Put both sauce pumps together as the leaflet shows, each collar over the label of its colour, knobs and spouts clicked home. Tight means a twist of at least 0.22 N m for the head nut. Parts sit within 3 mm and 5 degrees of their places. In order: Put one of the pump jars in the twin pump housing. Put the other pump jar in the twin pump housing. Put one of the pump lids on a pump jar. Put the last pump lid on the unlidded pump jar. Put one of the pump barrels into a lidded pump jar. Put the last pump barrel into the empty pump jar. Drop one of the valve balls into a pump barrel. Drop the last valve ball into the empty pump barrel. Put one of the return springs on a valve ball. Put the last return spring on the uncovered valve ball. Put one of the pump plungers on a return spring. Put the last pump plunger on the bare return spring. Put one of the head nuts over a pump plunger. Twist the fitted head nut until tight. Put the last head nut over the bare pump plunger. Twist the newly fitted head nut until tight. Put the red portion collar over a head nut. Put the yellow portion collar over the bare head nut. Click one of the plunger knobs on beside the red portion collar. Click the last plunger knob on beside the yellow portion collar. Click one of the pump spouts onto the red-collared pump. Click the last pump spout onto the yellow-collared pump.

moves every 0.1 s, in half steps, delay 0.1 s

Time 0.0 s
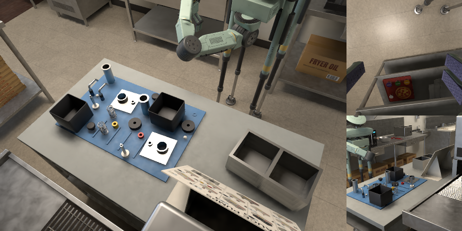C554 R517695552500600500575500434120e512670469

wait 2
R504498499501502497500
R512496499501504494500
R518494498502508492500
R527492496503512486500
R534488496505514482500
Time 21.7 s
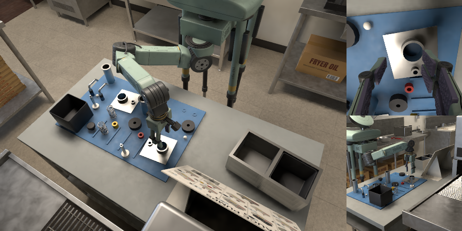C554 R481693368500600501444501417059e443656445

hold
hold
hold
hold
hold
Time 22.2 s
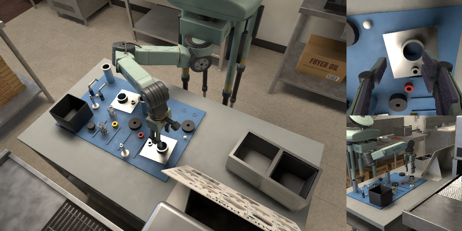C554 R481694368500600501444501417059e442656446

R478486507
R452474518500498500500
R425472529e493482553
R407476534500498500500e494474567
R398480538500498500500e493486565
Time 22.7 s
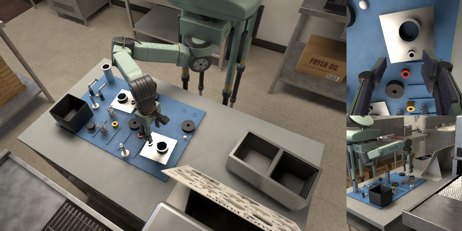C554 R469689372500600501445501417059e441654452

R396482539500498500500
R396486539500498500500
R398488538e500492546
R398488538501498502500e507480546
R396488539499496503500e505488535
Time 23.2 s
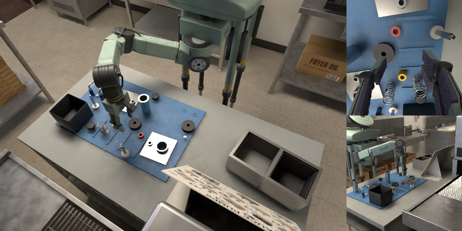C554 R441685383501600500446501416059e439652467

R394490540e499500527
R394492540500498500500
R396492539501498502500
R394494540501498502500
R395494537499498503500
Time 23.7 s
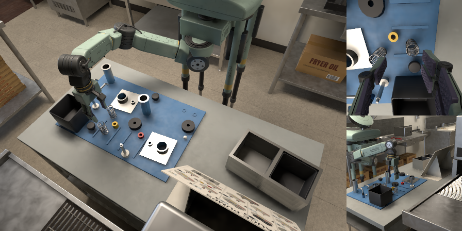C554 R413682394501600500448501414059e439652474

R395496537499498503500
R399500537501498502500
R407502534501498502500
R420506528499498503500
R435508522499498503500
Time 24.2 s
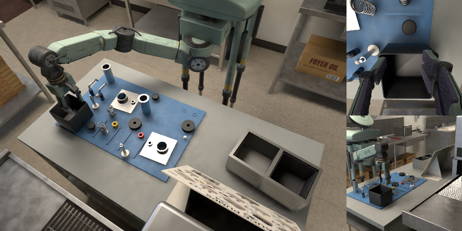C554 R387682404501600500450501413059e439653470

R458512514
R476512507
R490508500
hold
hold
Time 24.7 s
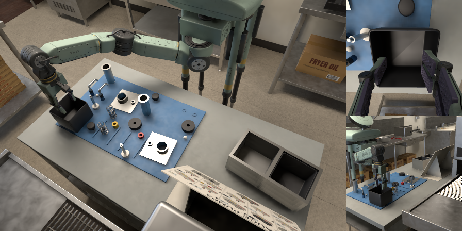C554 R379684406500600500451500413059e439654466

R500500500
R500502500
R502520499
R503542501500498500500
R501560502
R500568500
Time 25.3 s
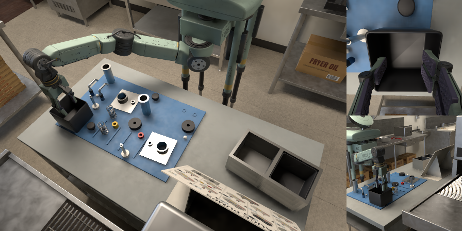C554 R379688406500600500451500413059e438656468

R502560499
R500548500500500500521
R500526500
hold
R500500500
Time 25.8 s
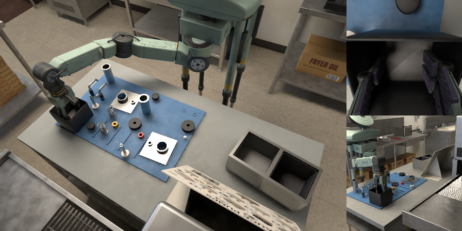C554 R379702406500600500451500413064e436663473

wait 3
R500500500
hold
hold
R500484500
R500466500
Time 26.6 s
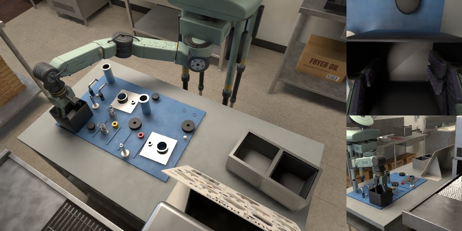C554 R379702406500600500451500413078e436663473

R500458500
R502464499
R502480499
R500492500
hold
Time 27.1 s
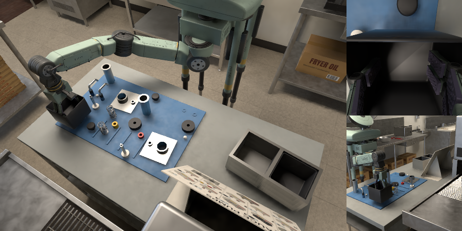C554 R379694406500600500451500413078e437659471

hold
R517484489
R536466475500502500500
R561458461
R577462457500502500500
R588464455500504500500
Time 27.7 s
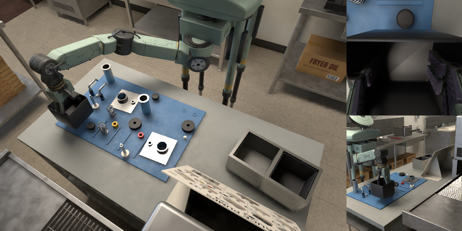C554 R386689402500600500451500413078e438656470

R592464457
R596468459
R596470464499502498500
R596472467501504497500
R600472469
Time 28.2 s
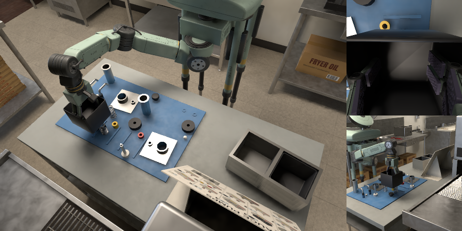C554 R411680390499600500449499414078e440651470

R602472472500502500500
R604474475500504500500
R602476479
R603478481501502497500
R599482486
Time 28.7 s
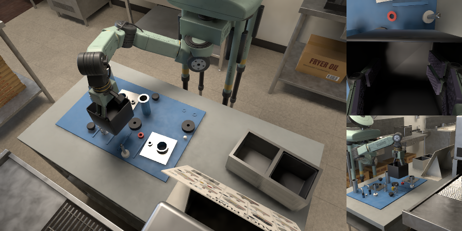C554 R438673383499600500446500416078e442645467

R594486492499502498500
R580492497
R564498498499502498500
R540504499
R523508502
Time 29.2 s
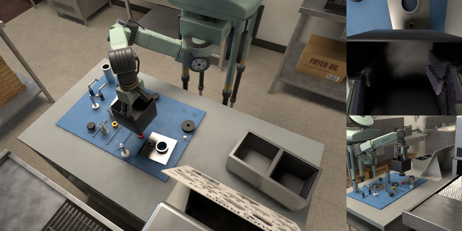C554 R460670381499600500444499417078e445640465

R510506500
hold
hold
hold
hold
R500500500 B500501500
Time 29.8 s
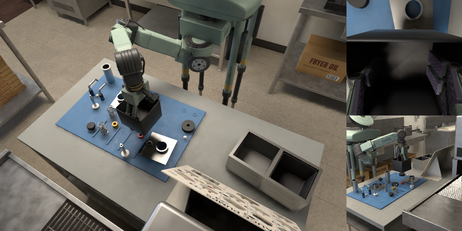C554 R463672381500600500444500417078e445641464

B500503500
B500504500
B500505500
B500506500
B500507500
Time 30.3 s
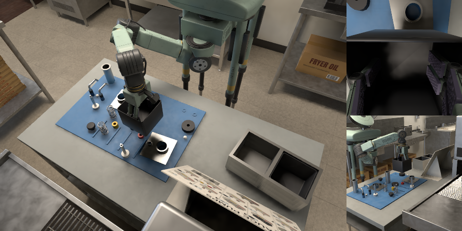C554 R465672380500600500444500417078e446641464

B500508500
B500508500
B500509500
B500510500
B500510500
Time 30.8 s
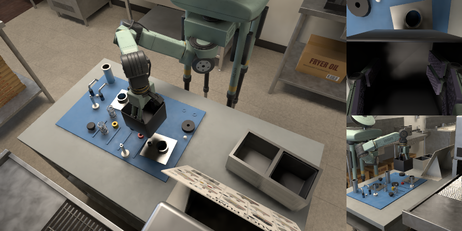C554 R469672378500600500444500417078e450641462

B500510500
B500511500
B500511500
B500511500
B500510500
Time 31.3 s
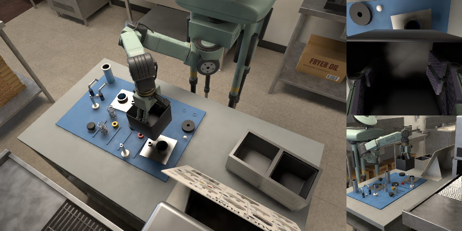C554 R474672375500600500444500417078e455641459

B500510500
B500509500
B500509500
B500508500
B500507500
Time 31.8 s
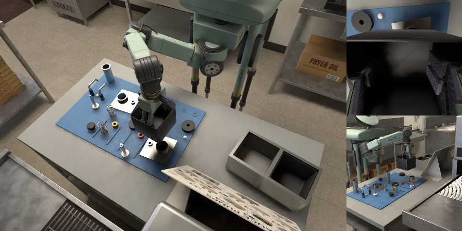C554 R478672373500600500444500417078e459641456

B500506501
B500505500
B500504500
B500503500
hold
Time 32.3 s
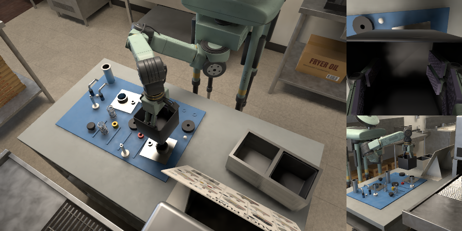C554 R480672371500600500444500417078e462641454

B500502500
B500507500
B500513500
B500514500
hold
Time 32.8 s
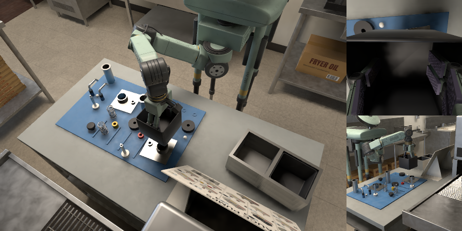C554 R484672369500600500444500417078e464641453

hold
hold
hold
hold
hold
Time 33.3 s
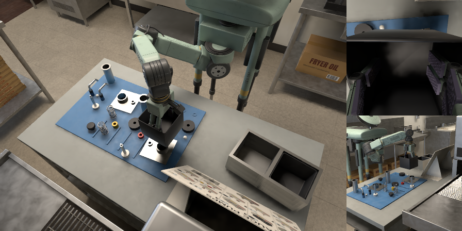C554 R485672369500600500444500417078e466641452

hold
R520488494
R543478488500502500500
R569478480
R587486475500502500500e514488449
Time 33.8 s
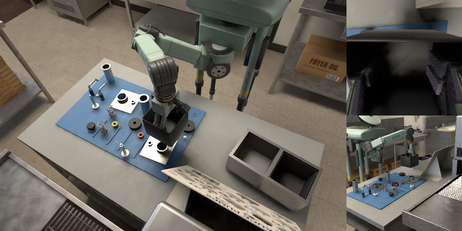C554 R490669367500600500444500417078e467639450

R598490470500502500500e514498435
R596496471500504500500e521492438
R601496470e523496431
R599498472500502500500e523504427
R599500472e531496431
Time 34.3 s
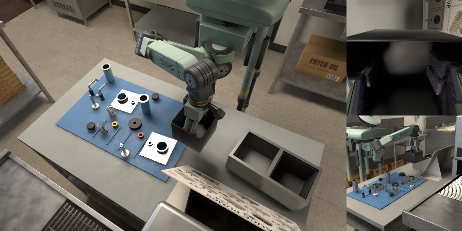C554 R517667359499600500442500419078e472636434

R599502472499502498500e536500428
R602502472499504498500e538506421
R596504471e546500428
R598506470500502500500e551504425
R599506472500502500500e554512423
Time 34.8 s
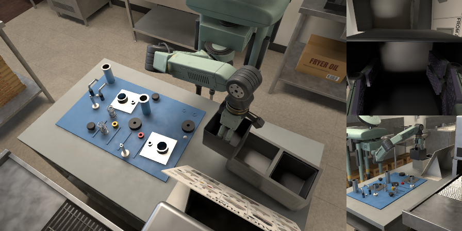C554 R543668351499600500440500420078e482636414

R595510472499504498500e554508434
R582512476
R569514480499502498500
R555514485
R534516489
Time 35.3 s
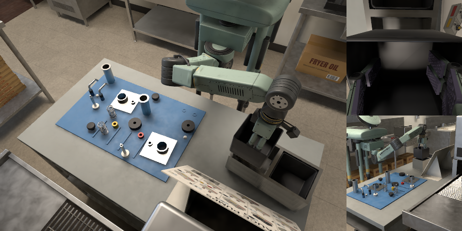C554 R565671345500600501438500422078e496637398

R518514495
R506508498
hold
hold
hold
R497506499502502499500
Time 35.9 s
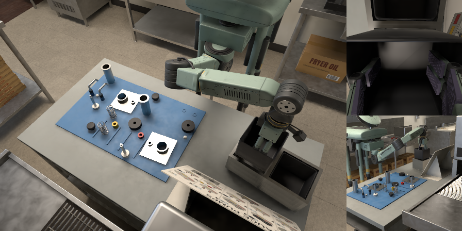C554 R569674344500600500438500422078e499638395

R497510499
R499512498
R500510500
R500510500
R500512500
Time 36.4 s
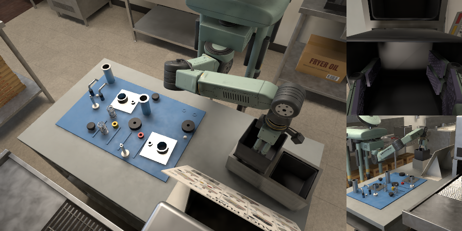C554 R569676344500600501437501422078e499639395

R500508500
hold
hold
R500526500
R500556500
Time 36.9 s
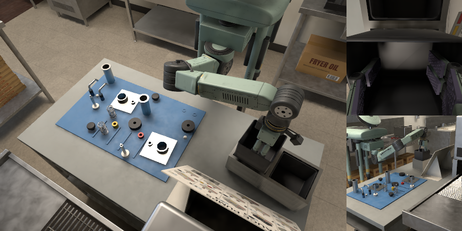C554 R569678343500600501437501422078e498640395

R499578498
R500584500502500499500
R500578500
R500560500
R500532500
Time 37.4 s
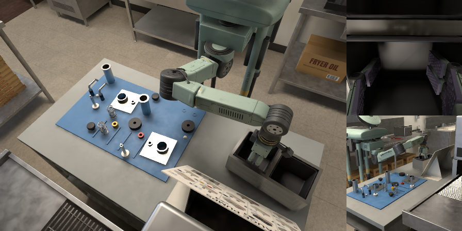C554 R569699343501600502437502422078e494648393

hold
hold
R500500500500500500490
R500500500500500500490
R500500500500500500490
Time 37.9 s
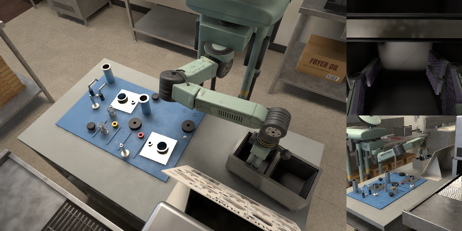C554 R569701343500600501437501422075e494649392

R500500500500500500490
hold
hold
hold
hold
R500472500
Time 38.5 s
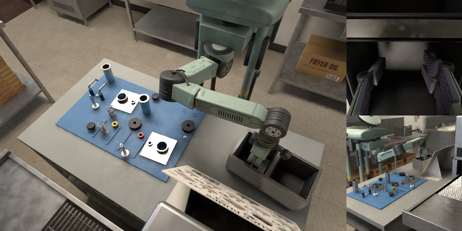C554 R569701343500600501437501422062e494649392

R498442501500496500500
R492428510500482500500
R483434518500470500504
R467448530500464500500
R455460540500462500500
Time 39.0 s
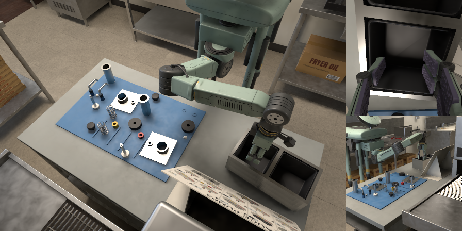C554 R566686346500600501450501413066e494645395

R446472546500462500500
R441482545502462499500
R437492543503462501500
R431496542501462502500
R431502537500462500500e452514554
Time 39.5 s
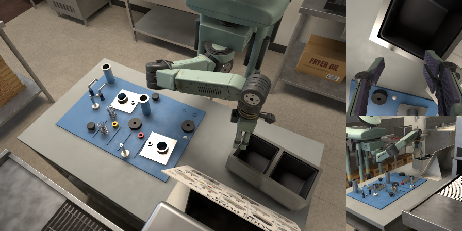C554 R551681358500600500483501401066e481648405

R429506534502462499500e453508563
R426508530501462502500e459500569
R427512525501462502500e464502565
R425514522501460502500e467502568
R425514517500462500500e468512563
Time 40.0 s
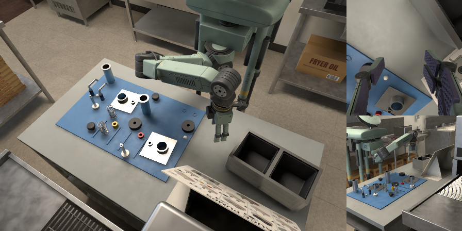C554 R532682366500600500519500402066e469651422

R422516514500462500500e475506563
R425516510501462502500e479508558
R424518508501460502500e483504557
R425520503500462500500e485508549
R424520498500462500500e489500548
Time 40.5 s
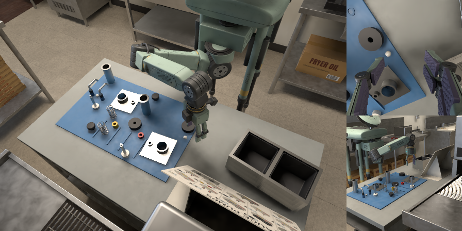C554 R511687369500600501553500415066e463653438

R425522496500462500500e491504540
R425522493498460501500e495500535
R427524489498462501500e495506525
R429524485499462503500e493518512
R436526483499464503500e496512508
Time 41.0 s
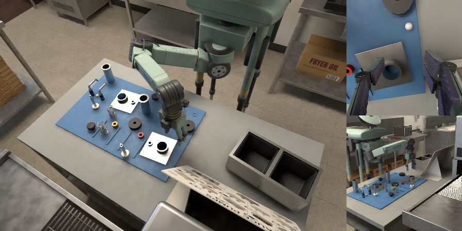C554 R491693367501600500579500438066e460654449

R448524484498470501500e500496507
R462520487498478501500e501496504
R476518490498484501500
R486514493500490500500
hold
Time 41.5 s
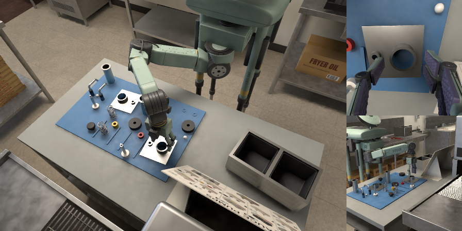C554 R480699364500600500591500458066e459656450

R500502500
hold
hold
R500516500
R499532498
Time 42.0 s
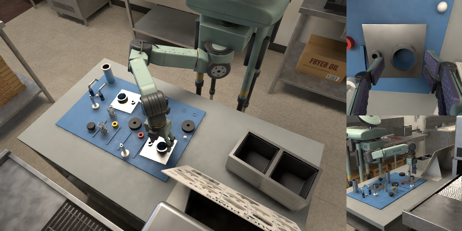C554 R480700364500600500591500458066e459657449

R497538499
R499534498
R500520500
hold
R500500500
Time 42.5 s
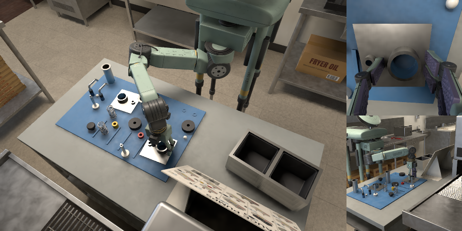C554 R479707363500600500591500458066e458661450

R500500500498498501474
hold
R500500500500500500500
hold
hold
hold
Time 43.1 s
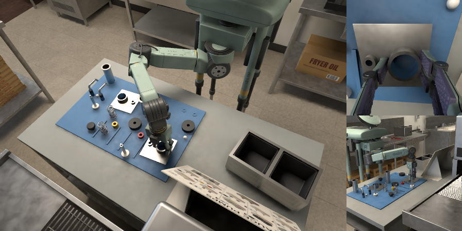C554 R479707363500600500591500459050e458661450

hold
hold
hold
hold
R500482500
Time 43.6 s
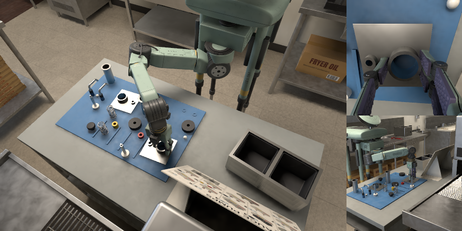C554 R479707363500600500591500459050e458661450

R500466500
R500458500
R501462502
R500474500
hold
